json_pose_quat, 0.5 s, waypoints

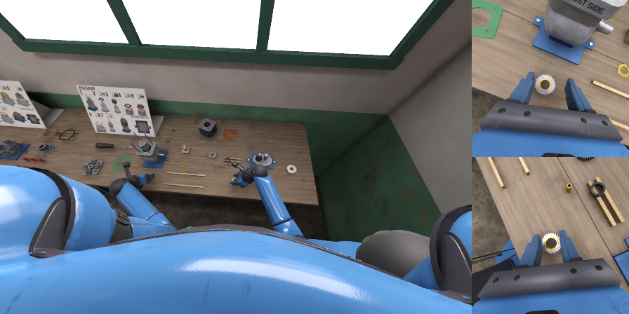R 424 41 39, 16 51 -85, 96 -29 0, 38. L 400 538 40, 56 13 -82, 22 -98 0, 62. Base. Head 5 60. Camera 97 6 860, 50 4 -87, 9 -100 0
{"right": {"position": [0.424, 0.041, 0.039], "rotation": [0.163, -0.773, -0.571, -0.222], "gripper": 0.038}, "left": {"position": [0.400, 0.538, 0.040], "rotation": [0.034, -0.948, -0.106, -0.299], "gripper": 0.062}, "base": [0.000, 0.000, 0.000], "head": [0.086, 1.047]}

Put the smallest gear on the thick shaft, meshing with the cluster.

{"right": {"position": [0.542, -0.090, 0.124], "rotation": [0.178, -0.736, -0.618, -0.211], "gripper": 0.001}, "head": [0.086, 1.045]}
